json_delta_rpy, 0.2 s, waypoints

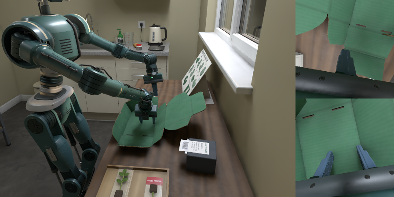R 486 3 18, 1 46 -89, 100 -1 0, 56. L 514 193 96, 16 -11 -98, -99 0 -17, 0. Base. Camera 619 -1022 618, -12 90 -41, 99 12 -2

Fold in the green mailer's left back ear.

{"right": {"position": {"x": -1.1, "y": -1.0, "z": -7.9}, "rotation": {"roll": -0.5, "pitch": 0.0, "yaw": 0.1}}, "left": {"position": {"x": 53.7, "y": 5.8, "z": -11.0}, "rotation": {"roll": 3.0, "pitch": -1.5, "yaw": 0.0}}, "base": {"forward": -0.1, "left": -0.1, "turn_left": 0.0}}
